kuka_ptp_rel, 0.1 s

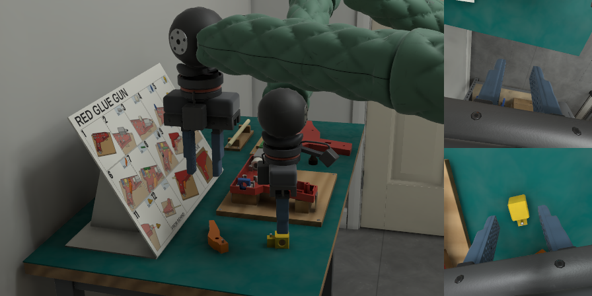R joints 121 -5 -115 92 -57 66 77, 640 297 56, 0 0 -100, -9 100 0, 50. L joints 135 56 -126 98 -67 90 117, 757 429 213, 0 0 -100, -99 13 0, 32. Torso joints 446. Base. Camera 575 1326 594, 16 -92 -36, -99 -16 -3

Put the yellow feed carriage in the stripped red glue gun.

R: PTP_REL {A1 -0.27, A2 0.13, A3 -0.09, A4 0.23, A5 -0.24, A6 -0.59, A7 0.17}
R: GRIP(36.2)
